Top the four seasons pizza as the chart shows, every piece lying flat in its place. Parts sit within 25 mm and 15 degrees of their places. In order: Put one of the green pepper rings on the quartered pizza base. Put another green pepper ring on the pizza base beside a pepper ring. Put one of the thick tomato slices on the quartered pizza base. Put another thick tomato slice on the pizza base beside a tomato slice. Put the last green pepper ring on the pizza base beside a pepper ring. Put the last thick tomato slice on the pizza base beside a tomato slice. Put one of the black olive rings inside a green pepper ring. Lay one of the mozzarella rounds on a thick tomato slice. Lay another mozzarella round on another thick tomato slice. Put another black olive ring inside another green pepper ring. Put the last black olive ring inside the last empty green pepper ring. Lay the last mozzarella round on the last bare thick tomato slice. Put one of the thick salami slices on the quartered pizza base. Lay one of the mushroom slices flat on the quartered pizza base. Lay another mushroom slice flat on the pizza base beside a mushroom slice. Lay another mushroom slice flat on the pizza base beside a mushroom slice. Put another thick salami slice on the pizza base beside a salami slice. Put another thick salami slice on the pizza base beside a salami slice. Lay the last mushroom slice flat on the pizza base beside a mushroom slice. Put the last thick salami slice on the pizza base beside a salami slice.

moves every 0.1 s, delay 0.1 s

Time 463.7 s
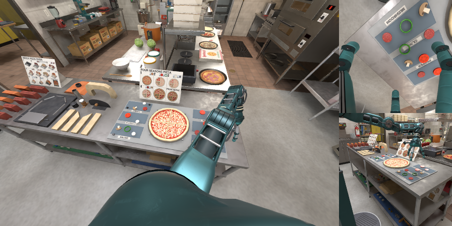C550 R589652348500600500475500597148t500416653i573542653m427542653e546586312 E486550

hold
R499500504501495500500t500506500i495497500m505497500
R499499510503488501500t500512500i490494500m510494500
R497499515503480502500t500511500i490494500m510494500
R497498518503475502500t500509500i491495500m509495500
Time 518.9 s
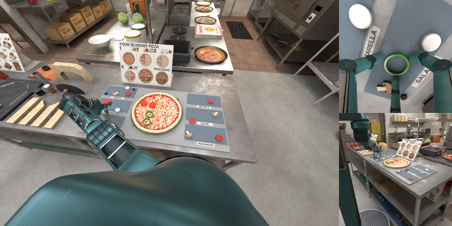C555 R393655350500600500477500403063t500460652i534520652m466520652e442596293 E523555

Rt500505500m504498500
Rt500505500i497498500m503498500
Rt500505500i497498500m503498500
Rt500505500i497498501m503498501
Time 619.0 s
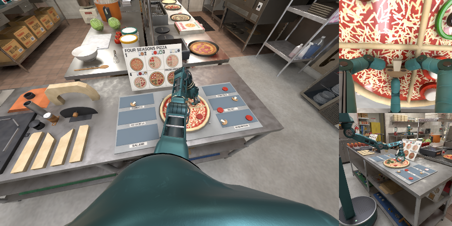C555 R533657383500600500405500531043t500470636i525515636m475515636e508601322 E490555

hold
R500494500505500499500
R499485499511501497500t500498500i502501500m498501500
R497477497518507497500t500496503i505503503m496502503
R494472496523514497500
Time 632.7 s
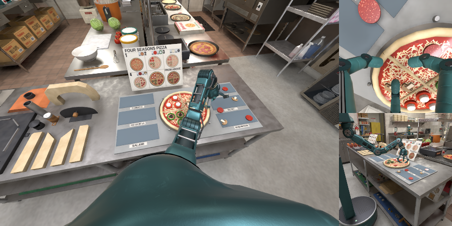C555 R560645374500600500408500462052t500466639i530517640m470517640e523615310 E490555

R535501463499509500500
R534503464499509500500
R532504466499508500500
R528506470499507500500
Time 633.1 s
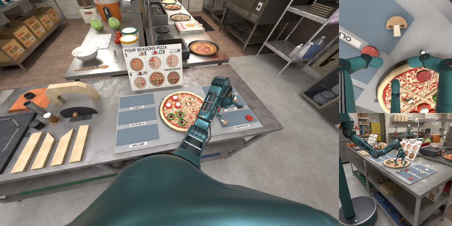C555 R575645358500600500404500474052t500466639i530517640m470517640e530619302 E490555

R522507476500506500500
R515508484500505499500
R509507490
R504504496
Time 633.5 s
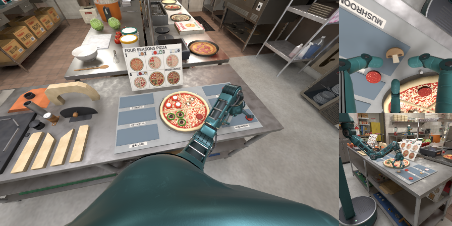C555 R586648346499600500401499483052t500466639i530517640m470517640e534622296 E490555

R501502499500500500500
hold
hold
R499506500
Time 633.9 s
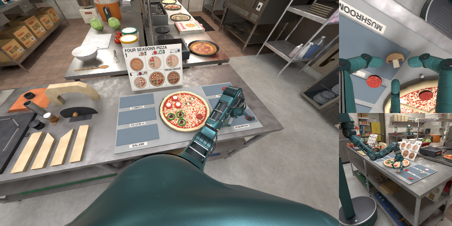C555 R588650345500600500401500485052t500466639i530517640m470517640e535622295 E490555

R499512500
R499518500
R499520500500499500500
R499517500
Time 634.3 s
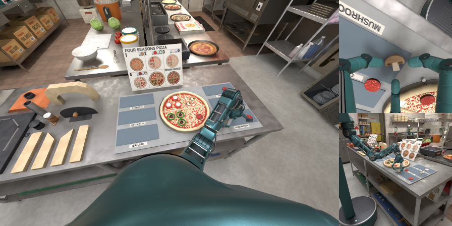C555 R587654345500600500401500485052t500466639i530517640m470517640e534624294 E490555

R500511500
R500505500
hold
R500502499
